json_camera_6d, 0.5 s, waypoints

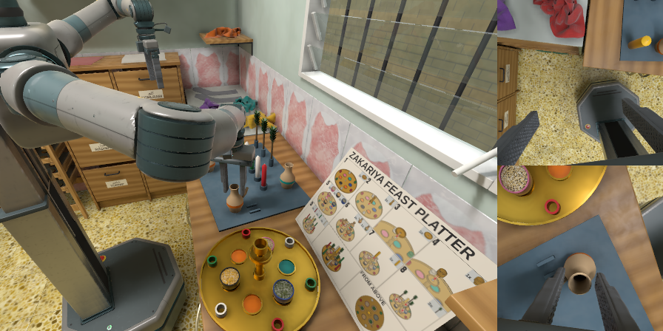R -48 80 818, 0 82 57, -97 -14 20, 47. L -400 -366 1063, 0 82 57, 51 49 -70, 128. Base. Camera 633, 0 -82 -57
{"right": {"position": [-0.048, 0.080, 0.818], "rotation": [-0.246, 0.555, -0.794, -0.969, -0.142, 0.201], "gripper": 0.047}, "left": {"position": [-0.400, -0.366, 1.063], "rotation": [0.858, -0.294, 0.422, 0.514, 0.491, -0.703], "gripper": 0.128}, "base": [0.000, 0.000, 0.000]}

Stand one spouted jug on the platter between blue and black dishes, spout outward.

{"right": {"position": [-0.048, 0.081, 0.818], "rotation": [-0.246, 0.556, -0.794, -0.969, -0.142, 0.201], "gripper": 0.021}, "left": {"position": [-0.400, -0.366, 1.064], "rotation": [0.858, -0.294, 0.422, 0.514, 0.490, -0.704], "gripper": 0.128}, "base": [0.000, 0.000, 0.000]}
